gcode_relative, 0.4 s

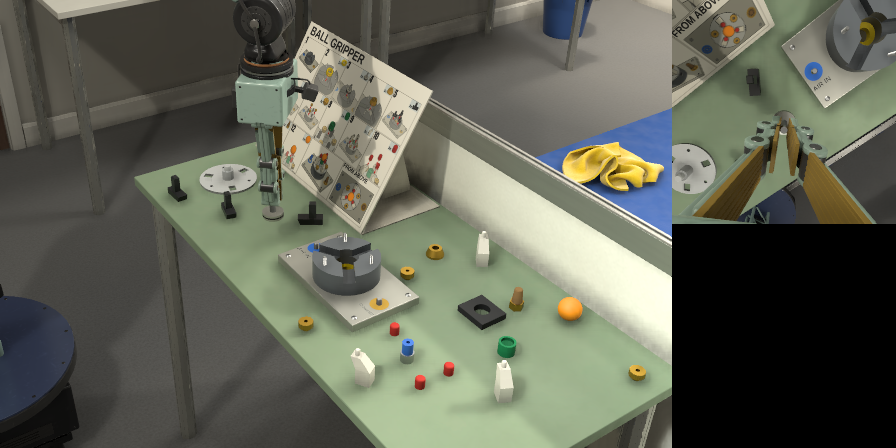R 748 249 862, 0 0 -100, 39 -92 0, 10. Base. Camera 1599 -835 1693, -46 70 -55, 83 55 1

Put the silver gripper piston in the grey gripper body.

G91 G1 X93.8 Y-20.3 Z40.5 A0.0 B0.0 C0.0 S0.0
